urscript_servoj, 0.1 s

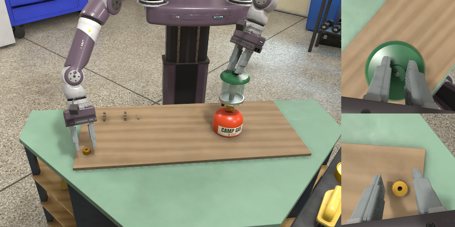R joints 33 83 13 44 -139 -29 -83, 579 -446 55, 41 11 -91, 25 -97 0, 42. L joints -9 32 15 105 58 22 76, 483 52 266, 20 -35 -92, -86 -51 1, 24. Torso joints 937. Base. Camera 1385 -281 711, -82 11 -56, 12 99 3
servoj([0.5827, 1.4532, 0.2325, 0.7672, -2.4209, -0.4976, -1.4464]) # right
rq_move(141) # right
servoj([-0.1531, 0.5661, 0.2627, 1.8360, 1.0107, 0.3794, 1.3236]) # left
rq_move(190) # left
set_torso([0.937])
set_base([0.000, 0.000, 0.0000])

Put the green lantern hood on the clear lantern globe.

servoj([-0.1520, 0.5714, 0.2771, 1.8268, 1.0337, 0.3747, 1.2979]) # left
rq_move(255) # left
set_base([0.000, 0.000, -0.0002])
